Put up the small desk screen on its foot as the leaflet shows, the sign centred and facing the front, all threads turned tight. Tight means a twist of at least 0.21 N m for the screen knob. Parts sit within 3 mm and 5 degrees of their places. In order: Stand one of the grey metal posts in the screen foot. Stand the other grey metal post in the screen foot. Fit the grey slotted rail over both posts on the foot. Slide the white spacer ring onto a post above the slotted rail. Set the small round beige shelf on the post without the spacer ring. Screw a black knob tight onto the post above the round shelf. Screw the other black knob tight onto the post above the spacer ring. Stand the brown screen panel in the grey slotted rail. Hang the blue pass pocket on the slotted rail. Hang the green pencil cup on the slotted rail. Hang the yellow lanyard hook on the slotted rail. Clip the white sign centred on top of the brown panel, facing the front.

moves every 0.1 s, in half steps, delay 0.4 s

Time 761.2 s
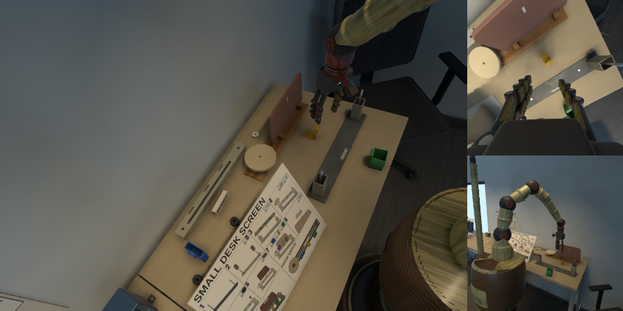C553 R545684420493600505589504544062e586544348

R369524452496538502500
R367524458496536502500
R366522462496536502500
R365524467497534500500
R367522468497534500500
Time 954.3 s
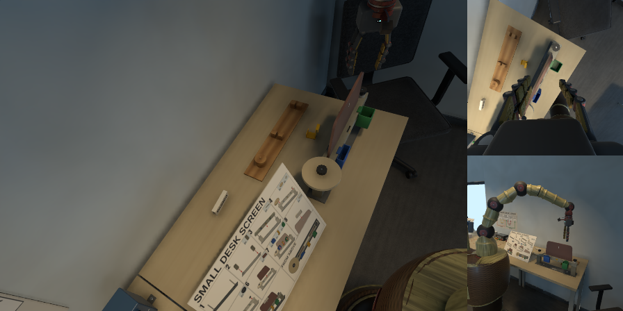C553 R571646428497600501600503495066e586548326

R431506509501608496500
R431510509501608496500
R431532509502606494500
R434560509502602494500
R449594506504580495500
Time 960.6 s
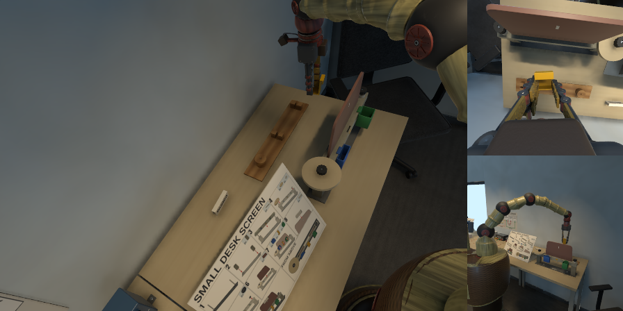C553 R534662434506600498461501408029e565564340

R596510431494394511500
R590522436496392512500
R581530440497392510500
R572528445497394510500
R561528452498394512500
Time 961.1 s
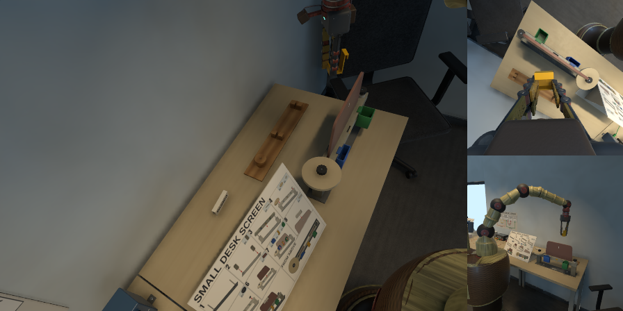C553 R549641424502600497515497401029e575549327

R552528457503392512500
R542528464504392514500
R531526471504394514500
R523532477506394515500
R517540482509394515500
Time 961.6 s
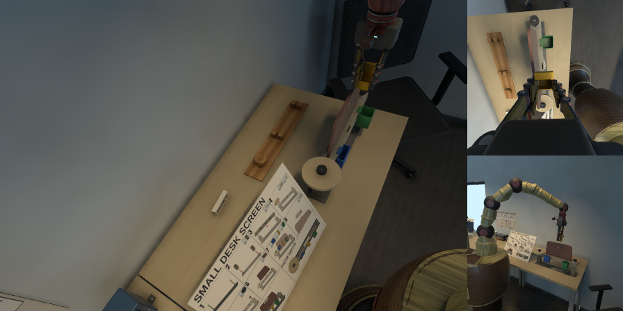C553 R568648411495600494588501453029e586542317

R514564483509398515500
R511590483510406513500
R508618486508428512500
R505626491507454508500
R503624492505478504500
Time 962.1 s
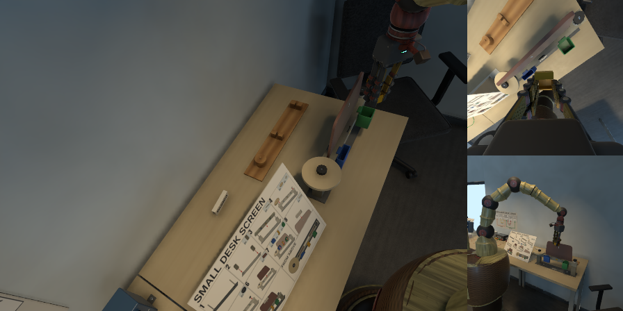C553 R576657404489599492589514543029e590542316

R501610496
R501590496
R501570496
R500546497
R500526497
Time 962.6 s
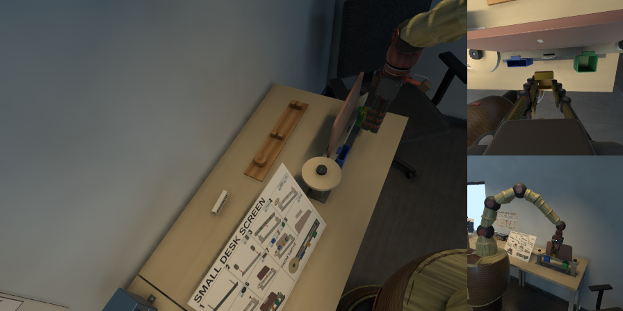C553 R578686402485598489552517584029e592553327

R500510497
Re500516503
hold
hold
hold
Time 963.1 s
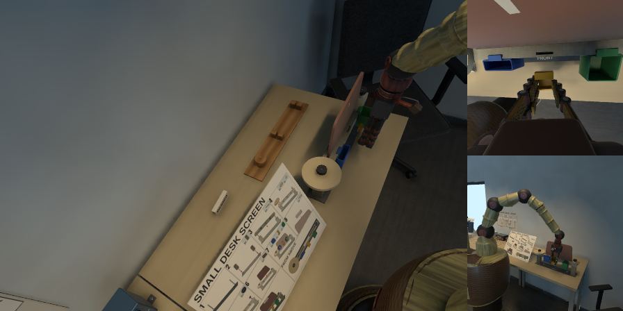C553 R578703402485598490552516584029e591561334

hold
hold
hold
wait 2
R489496504498498499500
R480498509
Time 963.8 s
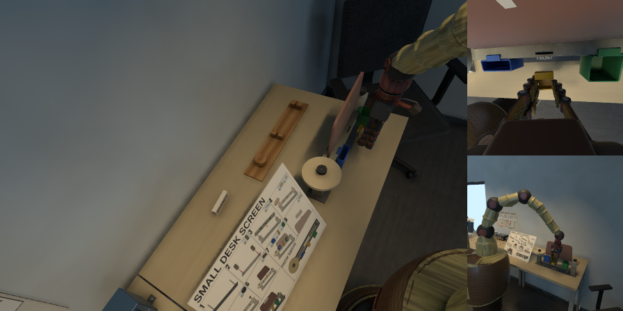C553 R578704402485598491552516584029e591562334

R473498514
R474498513498500499500
R478496511
R484496508
R492496504502500501500
hold
R500496497
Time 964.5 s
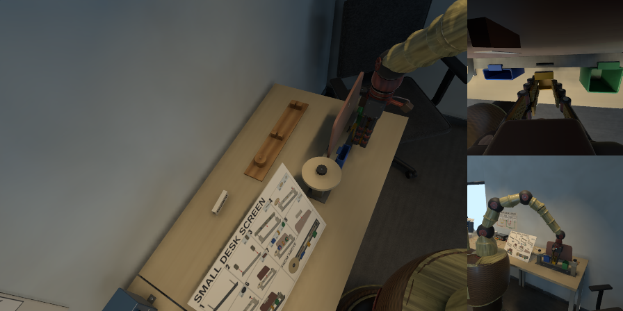C553 R573704405486598489552517584029e589564336

hold
hold
R500500497
R500502497
R500506497
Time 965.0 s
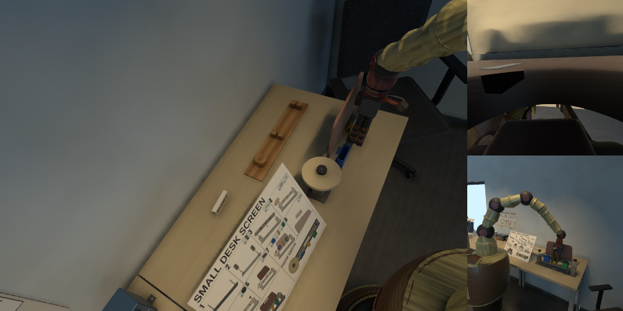C553 R571704406486598489552517584029e588565337

R500506497
R501506498
R503502502
R505502504505500497500
R505502504511500493500
R503504502517500491500
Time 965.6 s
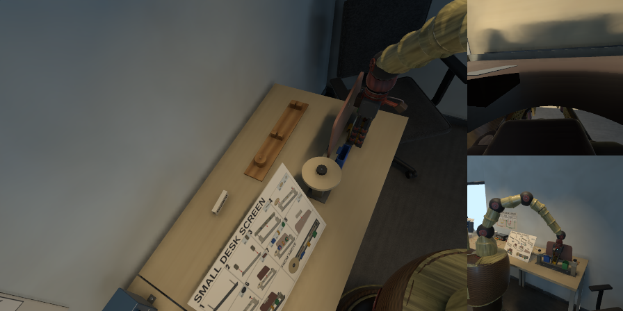C553 R571706406486598489552517584029e587565337

R503506502520500488500
R502508501516500490500
R500506500
R500504497
hold
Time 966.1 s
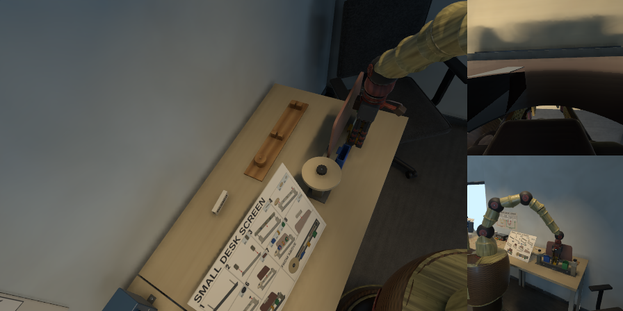C553 R572707407491600497552507585029e586565336

hold
hold
R500496497500500500517
hold
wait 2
R502498497
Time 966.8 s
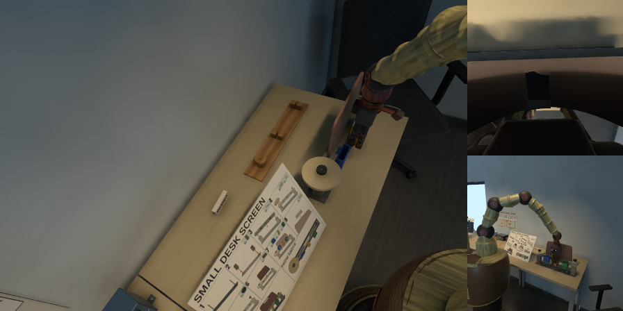C553 R572709407494600502552501585029e585564334

hold
R502496497
hold
hold
hold
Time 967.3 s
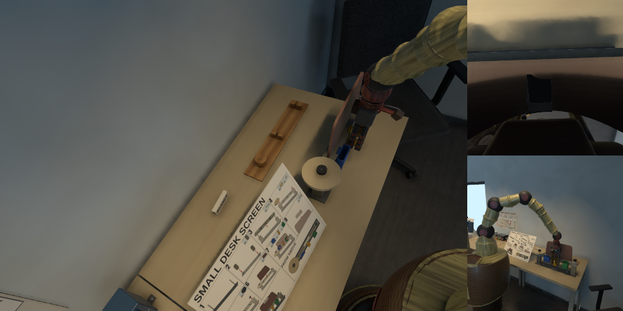C553 R572709407495600502552501585046e585564334

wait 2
R518484487
R536468475
R541434471
R532404477
R517376488
R505366497
R498360499
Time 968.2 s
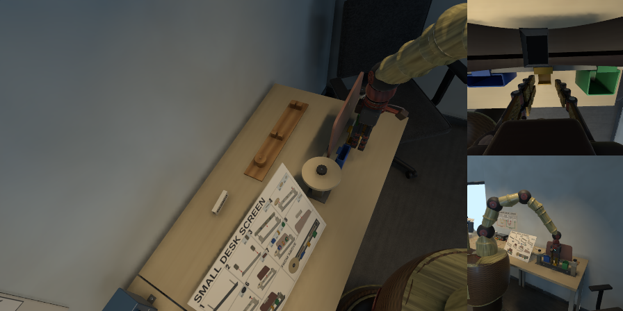C553 R575707406495600502552501585046e587561332

R499358502
R500356500
R500356500
R498356499
R494358498498502499500
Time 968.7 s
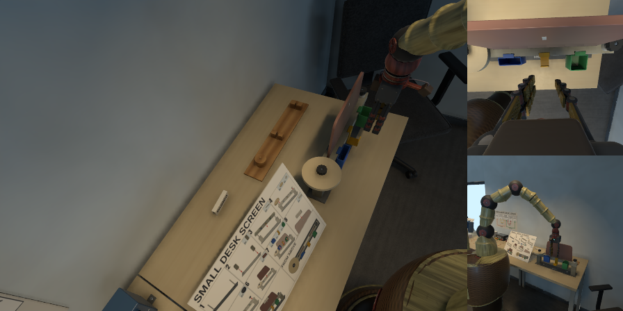C553 R579682403494600503552500585046e590546317

R473366492498508499500
R446386485497518500500
R413440474497528500500
R388498467497536500500
R378544464496538499500
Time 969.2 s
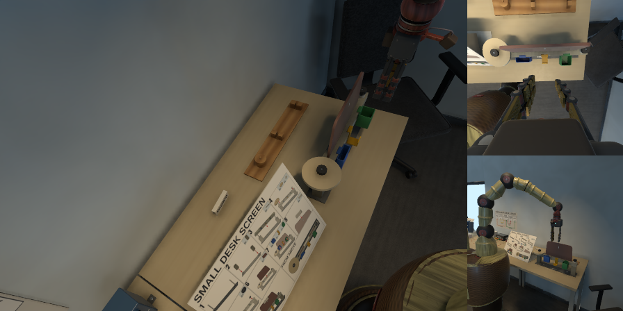C553 R579644402495600503553500585046e590536303

R381560466497538500500
R387570466497536500500
R388570464499536502500
R385570465499536502500
R385570465499536502500
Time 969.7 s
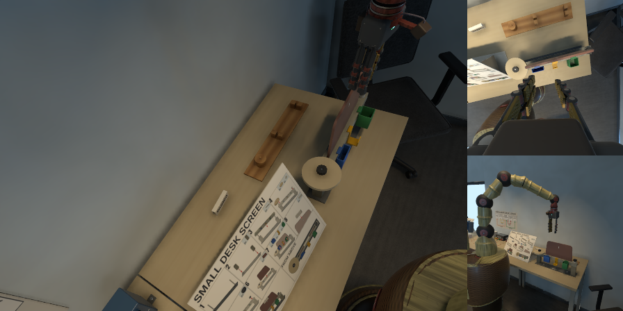C553 R558633396496600502571501570046e584533298

R385572465499536502500
R387570466499538502500
R387572466499538502500
R387572466500536503500
R385572465500536503500
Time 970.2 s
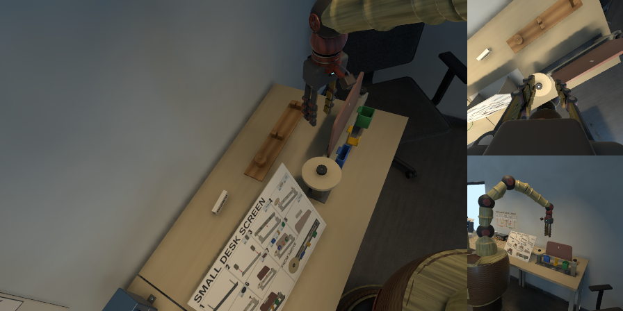C553 R532650389498600501588501547046e573538302

R384570466500536503500
R385570465499538502500
R385572465499538502500
R385572465499536502500
R385572467500536503500
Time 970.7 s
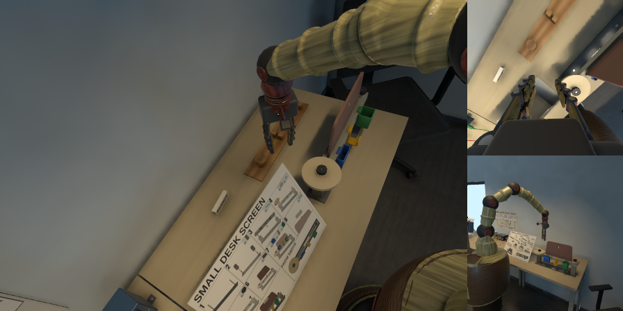C553 R501670380499600501599501514046e557547308

R385570467500536503500
R388570467500536503500
R395568468500534503500
R410566472502530501500
R435562482500522503500
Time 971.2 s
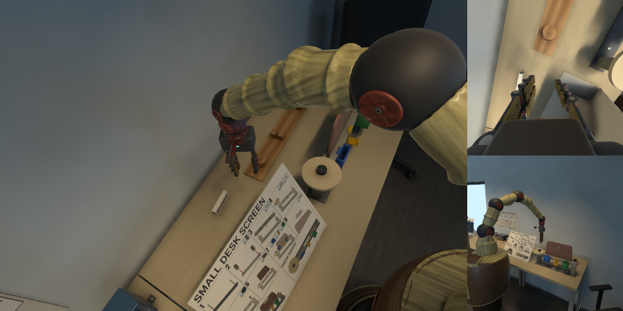C553 R472688372500600500598500482046e537561313

R460556489500512503500
R484544495500506503500
R495528496
hold
R503502500
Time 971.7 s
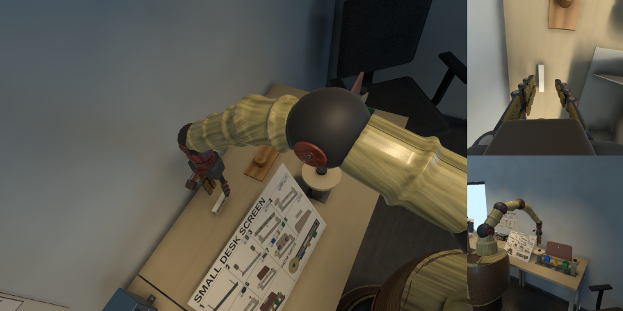C553 R448706365501600500590499456046e520578314

hold
hold
hold
hold
hold
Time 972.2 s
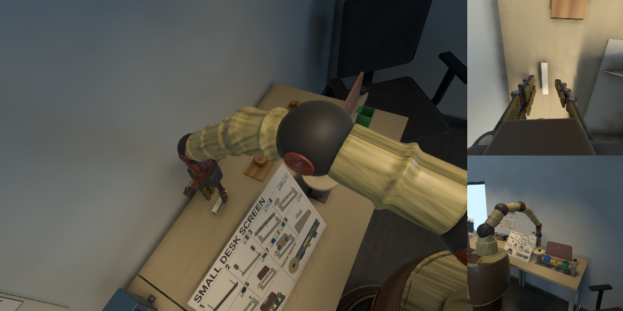C553 R446713364500600500589500454046e517583315

hold
R504496501
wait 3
R504514501500500500486
R503532502
R504548501
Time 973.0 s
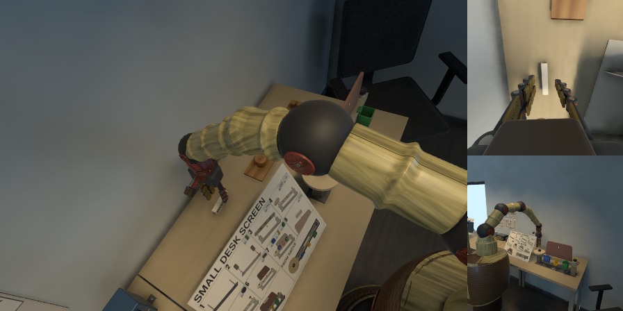C553 R446713365500600500589500454046e517583315

R502546501
R504538498
R503524500
R503510500
hold
hold
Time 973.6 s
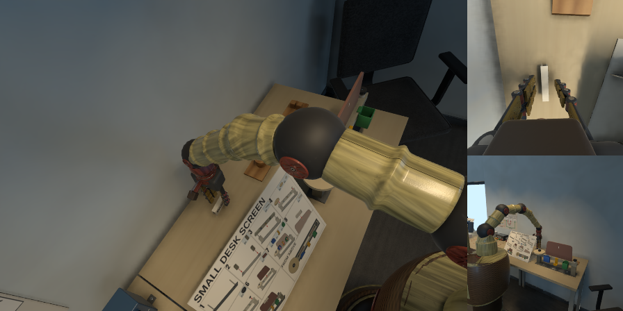C553 R446721365501600500589499454042e515589317

hold
R501496498500500500475
hold
hold
hold
hold
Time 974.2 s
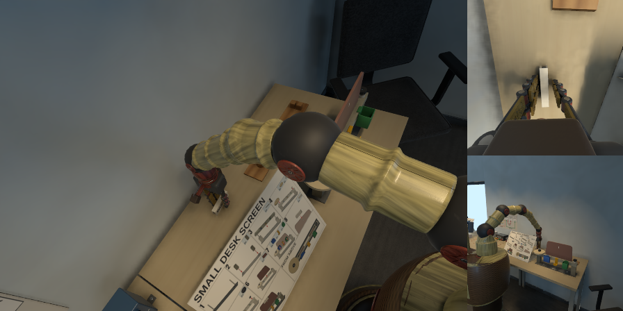C553 R446725365500600500589500454032e515591317

hold
hold
hold
hold
hold
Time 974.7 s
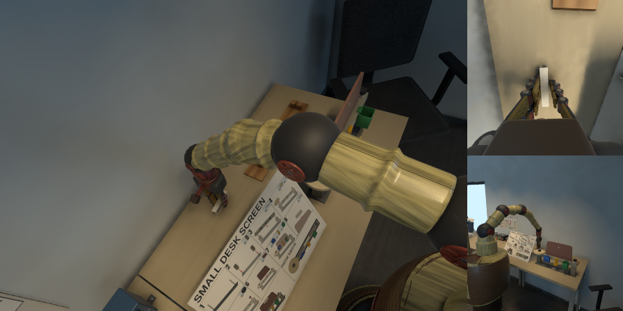C553 R446725365500600500589500454021e514591317

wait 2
R502472501
R506446502
R523416510
R550406517500502500500
R579406532
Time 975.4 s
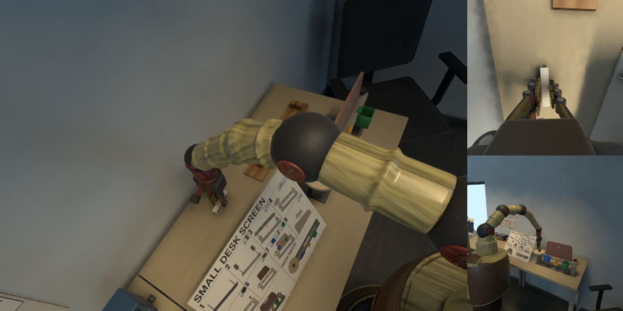C553 R446725365500600500589500454015e514591317

R600416541
R611426547498502499500
R611428547
R611426547498502499500
R612426546500502497500
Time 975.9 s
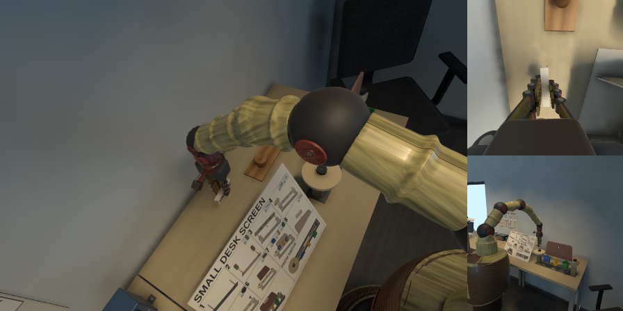C553 R454707369499600501588501453015e523576315

R611424547500502497500
R612426546500502497500
R611426547
R612426546500502497500
R612424546500504497500
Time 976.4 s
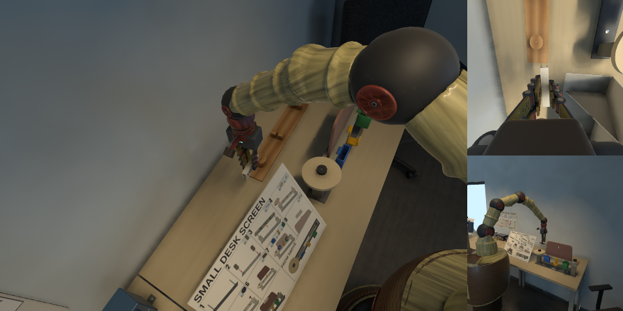C553 R481689381498600501588502452015e542560316

R610424545
R610426545
R610426545498502499500
R610424545
R612426546500502497500
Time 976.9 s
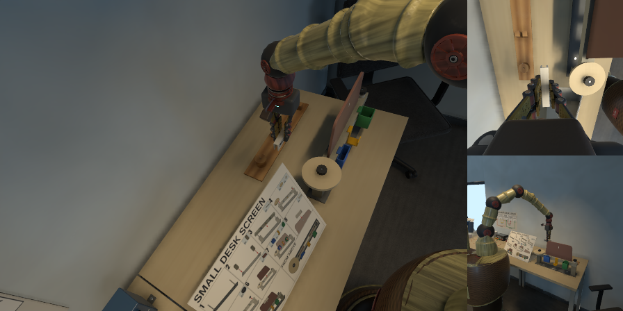C553 R509671393499600500587501450015e559549315

R612426546
R610432545500502497500
R602458543
R591494537
R562532524501502498500
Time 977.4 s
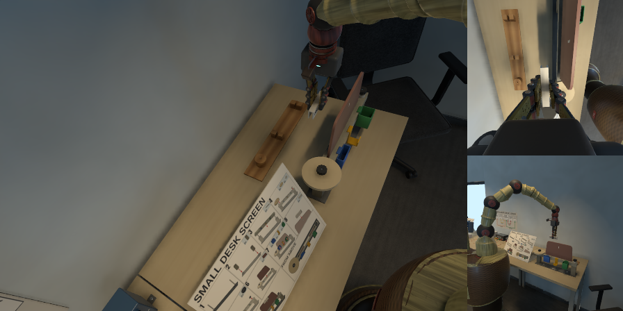C553 R536653405498600500586501449015e573543314

R532550511
R510546500
R502528497
hold
R501500496
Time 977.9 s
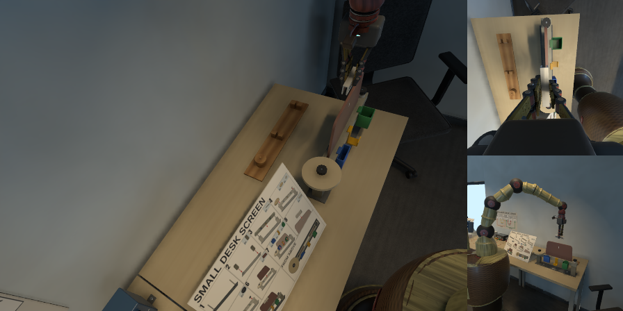C553 R559647415499600499585501447015e581543318

hold
hold
hold
hold
hold
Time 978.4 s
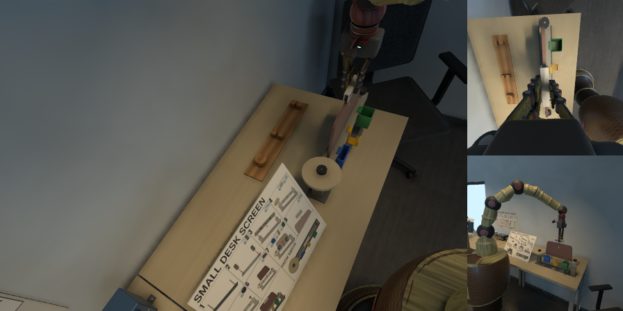C553 R560654415499600500585501447015e581545320

R498496496
hold
hold
hold
hold
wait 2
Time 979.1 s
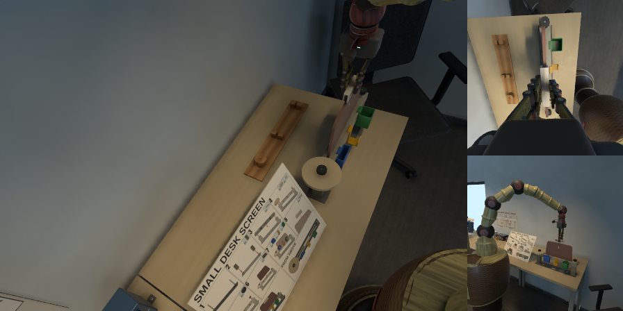C553 R560654415499600500585501447015e581545320

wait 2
R501496496
R501498496
R502502494
R502506494500500497500
R501510496
R500510497
R500510497
R502508497
R502508497
R502508497
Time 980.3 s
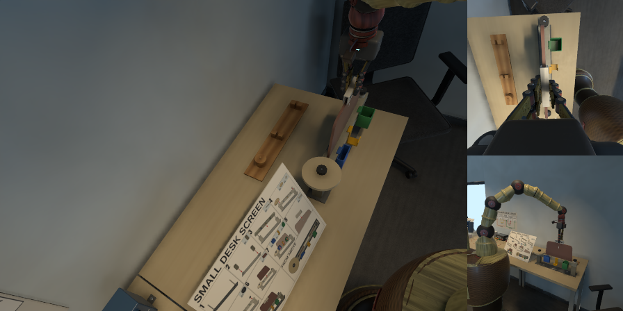C553 R560656415501600500585499447015e581545321

R501510496
R501510496
R501508496
R500508497
R500508497
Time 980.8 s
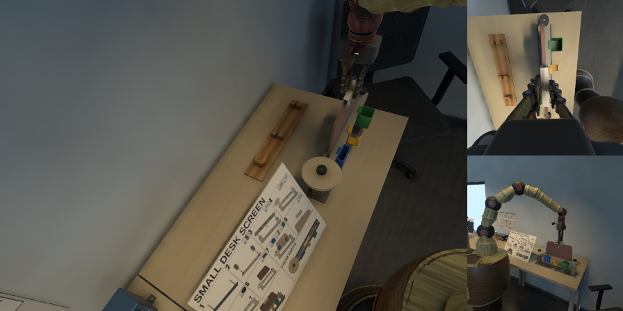C553 R560659415501600500585499447015e581546322

R500508497
R501506496
R501504496
hold
hold
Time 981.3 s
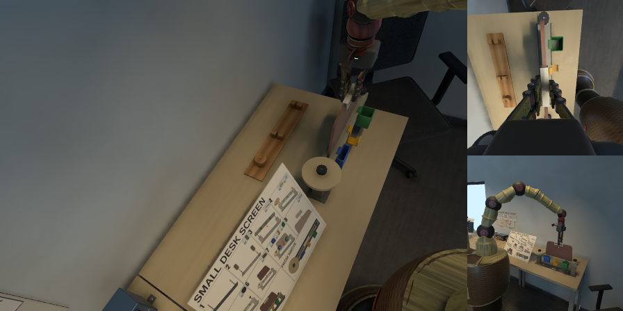C553 R560662415501600500585499447015e580547323

R501500498
R503500500
hold
hold
hold
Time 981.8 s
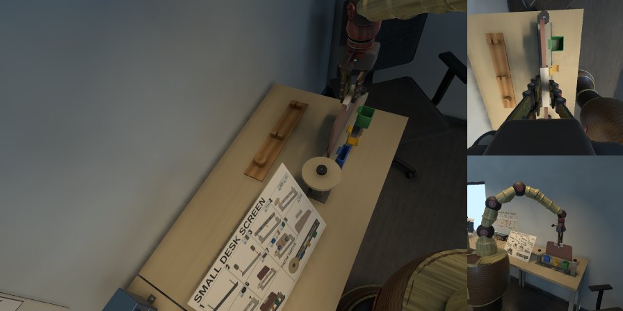C553 R560663415500600500585500447015e580548323

R500496497
hold
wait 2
R502496497500500500521
R502498497
R502500497
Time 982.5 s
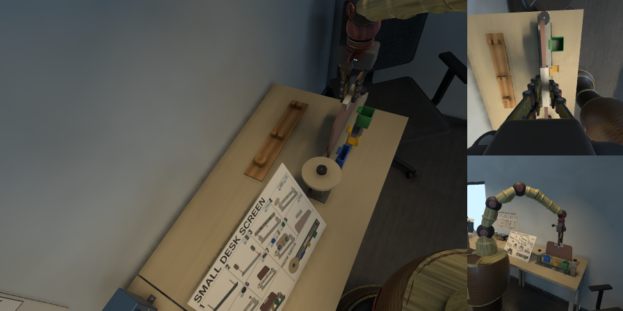C553 R560663415501600500585499447015e580548323

hold
hold
hold
hold
hold
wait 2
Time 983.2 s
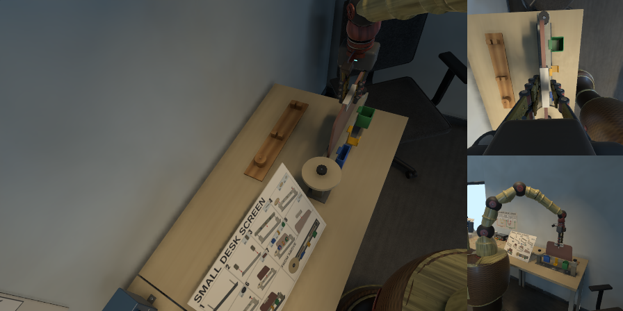C553 R560664415501600500585499447025e580548323

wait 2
R501474496502500501540
R501450496502500501540
R507420495502500501540
R518410487500500500540
R549420467500502500540
R581444447498502499540
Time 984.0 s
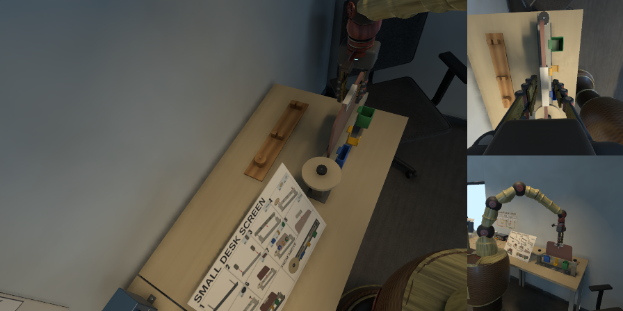C553 R560661415500600500585500447036e580548323

R596468434497500500536
R594478437
R578486447
R564488459
R546490468
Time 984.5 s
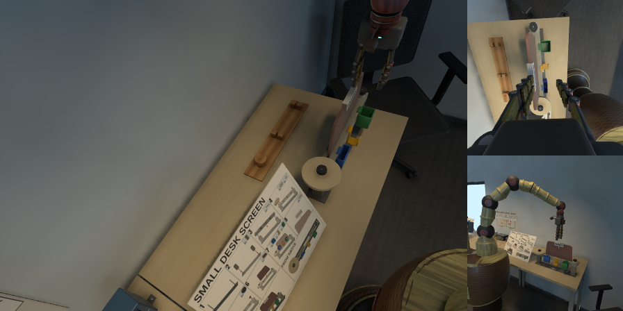C553 R572644408500600500584500446057e585539312

R534494476
R518494487
R508496493
hold
hold
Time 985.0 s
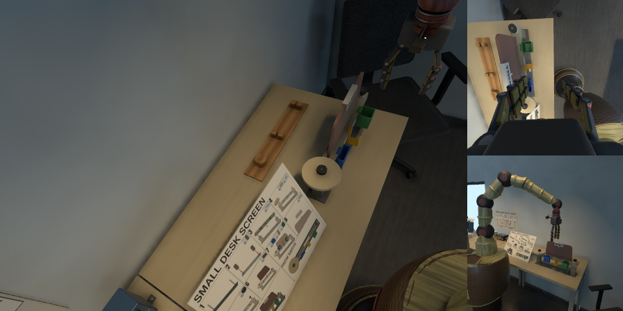C553 R588642398499600500585501447080e592534301

hold
hold
hold
hold
hold
